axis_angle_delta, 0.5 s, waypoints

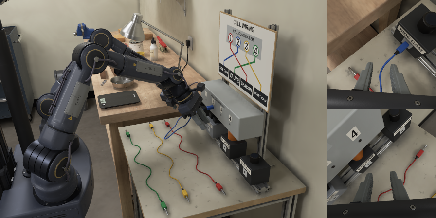R 624 -81 195, 49 -24 -83, -62 -77 -15, 31. L 624 262 104, 37 38 -85, 71 -71 -1, 31. Base. Camera 225 -1081 801, 21 87 -45, 96 -26 -5

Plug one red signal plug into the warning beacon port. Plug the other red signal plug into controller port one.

right position: -1.5 -7.9 -3.7; rotation: -0.10 0.06 -0.99 22.9
left position: -2.5 -0.5 -0.1; rotation: -0.03 0.00 1.00 25.0
base: 0.0 0.0 0.0
